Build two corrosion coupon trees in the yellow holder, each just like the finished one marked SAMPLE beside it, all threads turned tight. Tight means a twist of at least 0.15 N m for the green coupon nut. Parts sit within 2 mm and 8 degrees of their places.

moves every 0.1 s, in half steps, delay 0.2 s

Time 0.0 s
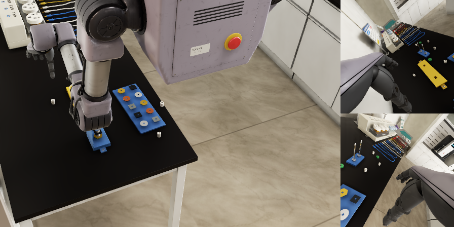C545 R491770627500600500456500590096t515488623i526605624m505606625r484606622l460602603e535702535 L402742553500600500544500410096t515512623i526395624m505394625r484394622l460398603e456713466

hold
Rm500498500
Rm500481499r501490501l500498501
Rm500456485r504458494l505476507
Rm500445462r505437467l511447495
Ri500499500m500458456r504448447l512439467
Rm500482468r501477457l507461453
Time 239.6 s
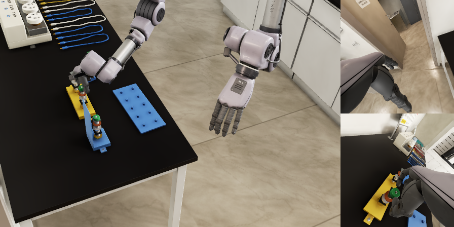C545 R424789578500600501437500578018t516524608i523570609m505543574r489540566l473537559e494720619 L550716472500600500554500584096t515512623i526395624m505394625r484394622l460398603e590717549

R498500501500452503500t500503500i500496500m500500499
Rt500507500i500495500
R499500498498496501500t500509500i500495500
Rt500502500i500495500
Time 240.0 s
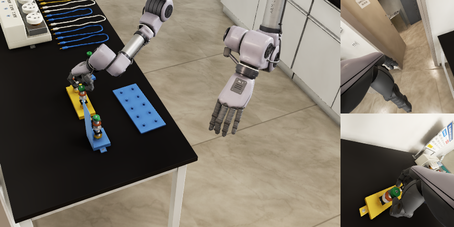C545 R424790579500600501410500545015t516525608i523567610m505544574r489540566l473537559e499721627 L550716472500600500554500584096t515512623i526395624m505394625r484394622l460398603e590717549

Rt500496499i500498499
Rt501498499i500496498m500500499r500501499l500500499
Rt501504498i500495497m500500497r500500497l500500497
Rt501506498
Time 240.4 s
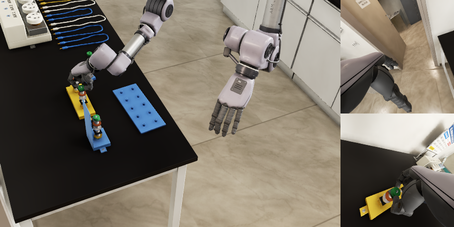C545 R424790578500600500410500544012t515526608i522563610m505544574r489540566l473537559e499721628 L550716472500600500554500584096t515512623i526395624m505394625r484394622l460398603e590717549

Rt501508498i500494498m500500497r500500497
Rm500500497r500500497l500500498
Rm500500497l500500498
Rm500500497r500500497l500500498
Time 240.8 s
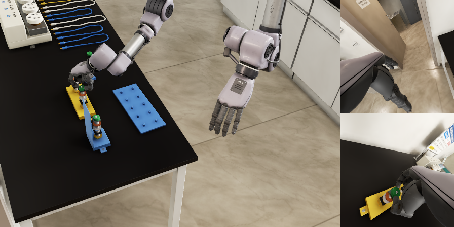C545 R424790578500600500410500544010t515528608i522562609m505544570r489540562l473537557e499721628 L550716472500600500554500584096t515512623i526395624m505394625r484394622l460398603e590717549

Rt501506498m500500497l500501498
Rm500500497r500501497l500501498
hold
Ri500493497m500500497r500501498l500501498
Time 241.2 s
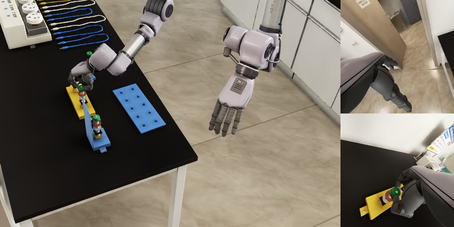C545 R424790578500600500410500544010t515528608i522562609m505544567r489540559l473538554e499721628 L550716472500600500554500584096t515512623i526395624m505394625r484394622l460398603e590717549

Rt501505498i500495498m500500498
Rt500502499i500498499m500500501r500500501l500500501
Rt500499500i500501500
hold
Rt500499500i500501500
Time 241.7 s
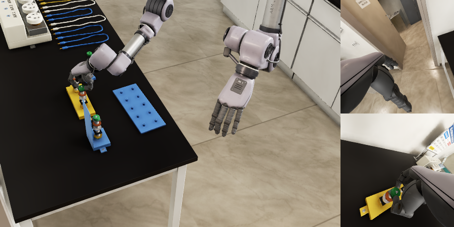C545 R424790578500600500410500544010t515528608i522563610m505544565r488541557l473539553e499721628 L550716472500600500554500584096t515512623i526395624m505394625r484394622l460398603e590717549

Rt500499500i500501500
Rt500496501i500503500
Rt500495501i500504500
Rt500498500m500500501r500499501
Rm500500505r500499504l500499503
Rm500500506r500499506l500499504
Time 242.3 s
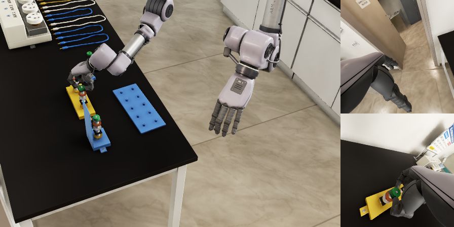C545 R424790578500600500410500544018t515523609i523567610m505544566r488541558l473539554e499721628 L550716472500600500554500584096t515512623i526395624m505394625r484394622l460398603e590717549

R499500498m500500506l500499505
Rt501502500i500498500m500500504r500500504
Rt500505500i499495500m500500503l500500502
R500500500
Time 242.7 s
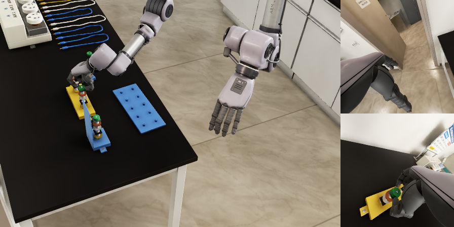C545 R424790578500600500410500544017t515524608i523568610m505543572r489540564l473537558e498721627 L550716472500600500554500584096t515512623i526395624m505394625r484394622l460398603e590717549

Ri500495500
Rt500498500i500499500
Rt501500499i500497498m500500499
Rt501504498i500496497m500500497r500500497l500500498
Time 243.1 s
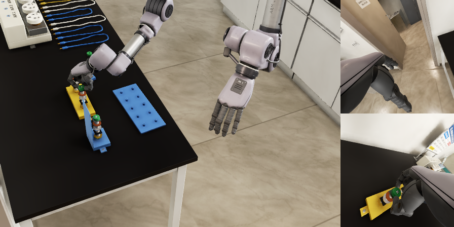C545 R423790578500600500410500544011t515527609i522563610m505543574r489540566l473538559e498721627 L550716472500600500554500584096t515512623i526395624m505394625r484394622l460398603e590717549

Rt501506497i500495497
Rm500500497r500500497l500500497
Rt501506498i500494498m500500497r500500497
Rm500500497l500500498
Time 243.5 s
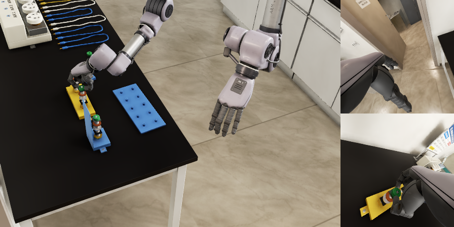C545 R424790578500600500410500544010t515528607i522562609m505544571r489540563l473538557e498721627 L550716472500600500554500584096t515512623i526395624m505394625r484394622l460398603e590717549

Rm500500497r500500497l500500498
Ri500493498m500500497r500501497l500500498
Rt501506498m500500497l500501498
hold
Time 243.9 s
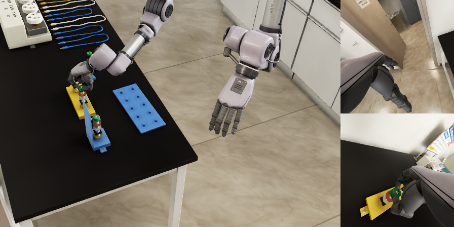C545 R423790578499600500410500544010t515528608i522562609m505544567r488541559l473538554e498721627 L550716472500600500554500584096t515512623i526395624m505394625r484394622l460398603e590717549

R502500499500520500500t501512496i499489494m500501498r500501499l500501498
R503500500499558498500t502518492i499484490m500501498
R503500497499584498500t503520492i498482489m500501498r500501499l500501498
R503500497502590499500t506521491i499481488r500501499
